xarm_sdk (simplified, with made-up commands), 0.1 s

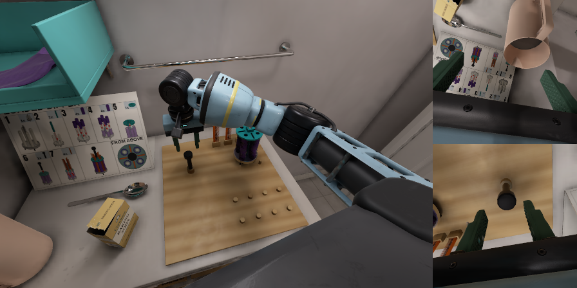R 569 -85 155, 1 0 -100, 14 99 0, 52. L 356 348 361, 43 1 -90, 0 100 1, 110. Base. Camera 167 -29 560, 65 -26 -71, -37 -93 0
right.set_servo_cartesian([569.0, -84.6, 154.7, 180.0, 0.7, 171.7])
right.set_gripper_position(403)
left.set_servo_cartesian([355.6, 348.4, 360.9, 179.7, 25.2, 180.0])
left.set_gripper_position(850)
base.move(0.0, 0.0, 0.0)

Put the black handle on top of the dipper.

right.set_servo_cartesian([569.6, -80.5, 148.7, 179.8, 0.5, 171.7])
left.set_servo_cartesian([355.5, 347.7, 360.8, 179.7, 25.2, 179.9])
base.move(0.0, 0.2, 0.0)
